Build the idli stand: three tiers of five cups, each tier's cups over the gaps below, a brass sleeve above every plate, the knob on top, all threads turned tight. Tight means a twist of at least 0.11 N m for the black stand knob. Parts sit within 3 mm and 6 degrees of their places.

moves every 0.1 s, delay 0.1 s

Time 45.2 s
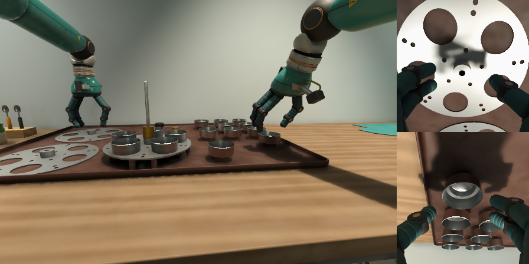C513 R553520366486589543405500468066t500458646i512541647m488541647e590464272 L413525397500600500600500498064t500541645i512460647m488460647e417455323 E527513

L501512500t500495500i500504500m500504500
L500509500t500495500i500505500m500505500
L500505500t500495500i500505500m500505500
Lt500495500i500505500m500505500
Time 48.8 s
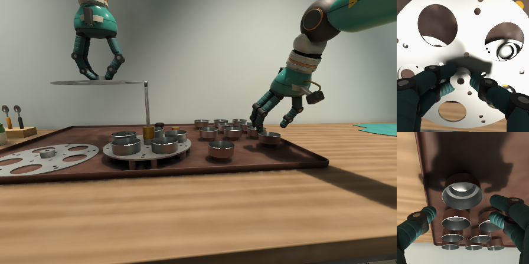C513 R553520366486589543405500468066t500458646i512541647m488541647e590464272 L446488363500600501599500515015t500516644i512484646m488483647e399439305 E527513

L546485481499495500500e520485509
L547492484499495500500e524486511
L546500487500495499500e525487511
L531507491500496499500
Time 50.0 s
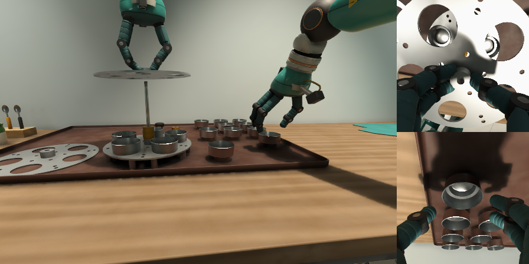C513 R553520366486589543405500468066t500458646i512541647m488541647e590464272 L475486353498600499596502528015t500516644i512484646m488483647e413431312 E527513

L500509500
L499511500
L499513500
L500519500
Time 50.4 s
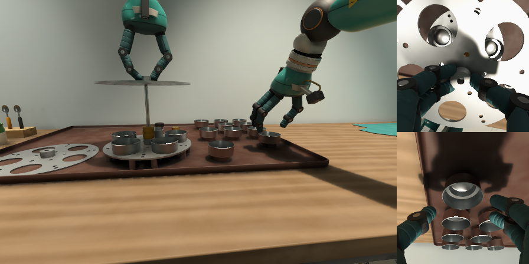C513 R553520366486589543405500468066t500458646i512541647m488541647e590464272 L475491353497600499596503529015t500516644i512484646m488483647e414432313 E527513

L501526500
L500530500
L500531500
L500530499e503505504
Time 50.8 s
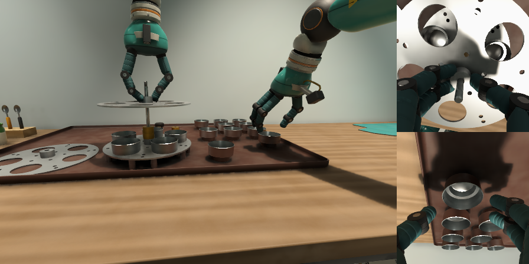C513 R553520366486589543405500468066t500458646i512541647m488541647e590464272 L475503353497600499596503529015t500516644i512484646m488483647e414435314 E527513

L500528499e503503503
L500519500
L500510500
L500503500
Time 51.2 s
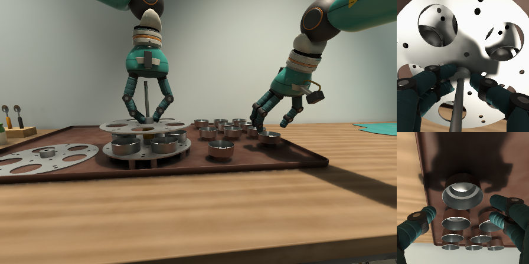C513 R553520366486589543405500468066t500458646i512541647m488541647e590464272 L475513353497600499596503529015t500516644i512484646m488483647e415437316 E527513

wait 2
Lt500488495i500509497m500511496
Lt500501500i500501500m500501500
Lt500501500i500499500m500499500
Lt500502500i500497500m500497500
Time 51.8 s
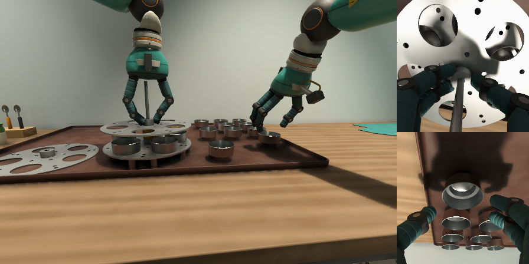C513 R553520366486589543405500468066t500458646i512541647m488541647e590464272 L475514353497600499596503529018t500518645i512484647m488483647e415437316 E527513

L500500500t500502500i500496500m500496500
Lt500508500i500492500m500492500
Lt500511500i500490500m500491500
Lt500508500
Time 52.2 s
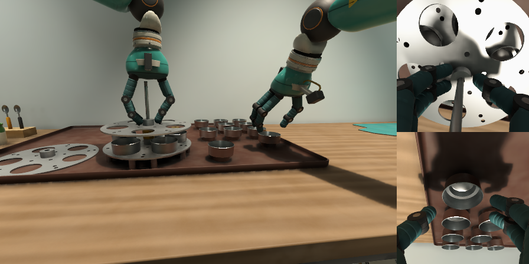C513 R553520366486589543405500468066t500458646i512541647m488541647e590464272 L475513353497600499596503529028t500523645i512478647m488477647e415437316 E527513

hold
hold
L500495501t500501500
L500485503500499500500
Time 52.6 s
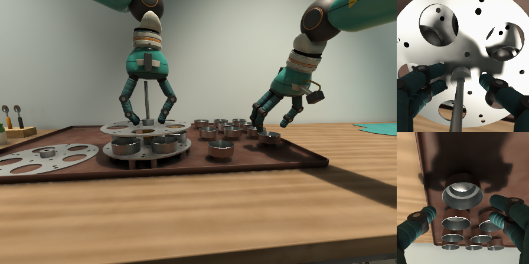C513 R553520366486589543405500468066t500458646i512541647m488541647e590464272 L475513353497600499596503529040t500529645i512472647m488472647e415437316 E527513

L498481515500498500500
L495485534500495499500
L495493547500493499500
L494501550501493499500
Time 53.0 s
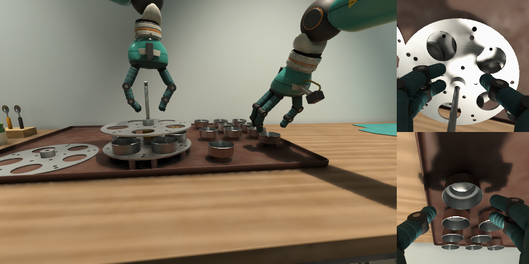C513 R553520366486589543405500468066t500458646i512541647m488541647e590464272 L474506363498600499594502534041t500529645i512471647m488471647e417436317 E527513

L494508550501494499500
L494513549501494499500
L494520545501493499500e531516516
L495529540501494500500
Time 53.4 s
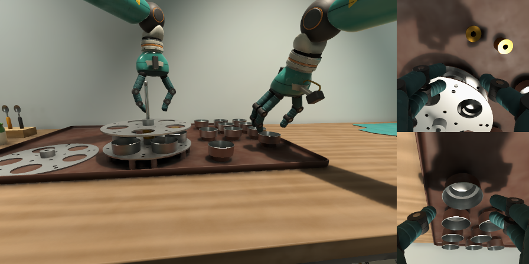C513 R553520366486589543405500468066t500458646i512541647m488541647e590464272 L471511385500600499590501543041t500529645i512471647m488471647e428441323 E527513

L497529529502496500500
L498523514
L499513504
hold
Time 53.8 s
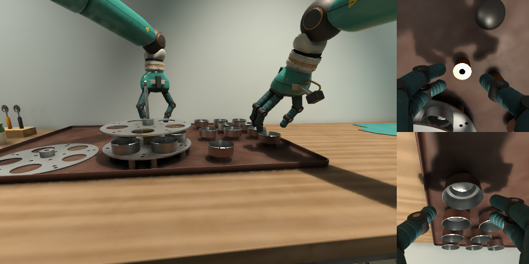C513 R553520366486589543405500468066t500458646i512541647m488541647e590464272 L469522395500600500588500548041t500529645i512471647m488471647e438449328 E527513

hold
hold
L500509501t500492500i500508500m500509499
L500516501t500489500i500512500m500513499
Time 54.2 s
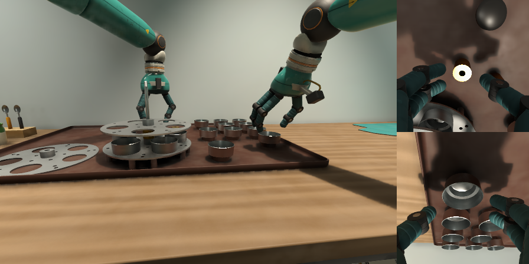C513 R553520366486589543405500468066t500458646i512541647m488541647e590464272 L469522395500600500588500548041t500529645i512472647m488472647e437450329 E527513

L500515500t500489500i500512500m500513500
L500509500t500499500i500502500m500501500
L500505500t500493498i500506498m500505498
Lt500488495i500509496m500509496
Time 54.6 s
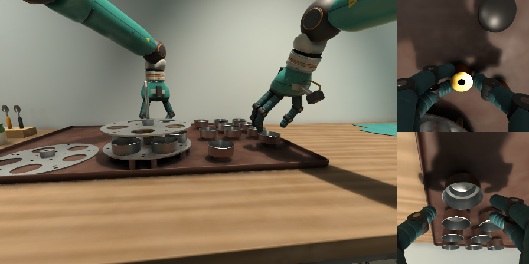C513 R553520366486589543405500468066t500458646i512541647m488541647e590464272 L469528395500600500588500548021t500520645i512482647m488482647e438453329 E527513

Lt500488496i500509497m500510497
Lt500489496i500508497
Lt500488496i500509497m500510497
L500498500
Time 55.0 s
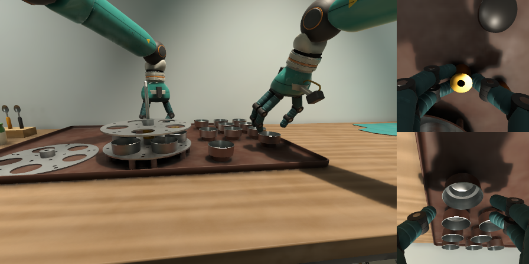C513 R553520366486589543405500468066t500458646i512541647m488541647e590464272 L469528395500600500588500548016t500517644i512484646m488484646e438453329 E527513

L500488500
L500476498t500488495i500510497m500511496
L501463491t500487495
L502454483t500486494i500511496m500512496
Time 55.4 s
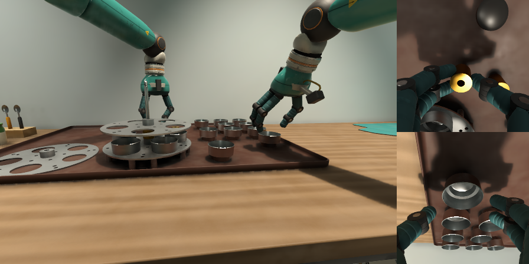C513 R553520366486589543405500468066t500458646i512541647m488541647e590464272 L469521394500600500588500548016t500517645i512484646m488484646e437450329 E527513

L503452475t500484493i500512495m500513495e480470486
L504455469i500513495m500514495e479471484
L504459465499500500500
L504462462
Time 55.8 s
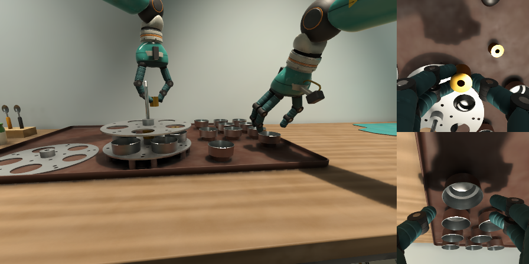C513 R553520366486589543405500468066t500458646i512541647m488541647e590464272 L471501383500600501588500548015t500517644i512484646m488484646e429438323 E527513

L505464460
L505467458
L506473454
L506480455
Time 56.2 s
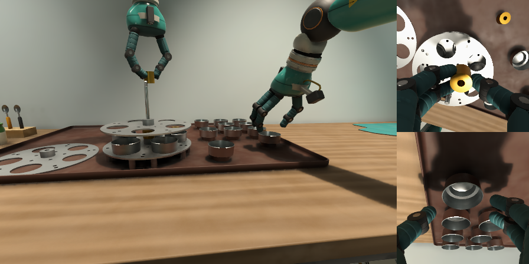C513 R553520366486589543405500468066t500458646i512541647m488541647e590464272 L473486364500600501588500548015t500517644i512484646m488484646e418431315 E527513

L504493469
L502504485
L501506495
L500503499
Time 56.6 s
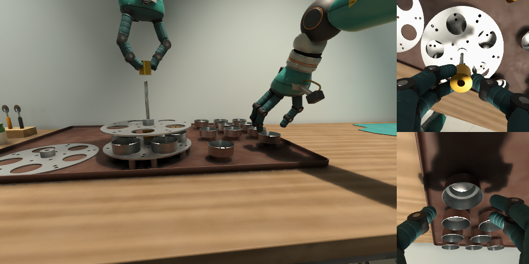C513 R553520366486589543405500468066t500458646i512541647m488541647e590464272 L475484353500600501588500548015t500517644i512484646m488484646e413431312 E527513

hold
hold
R500501500 L500502501498500500500
R500503500 L500504502498500501500
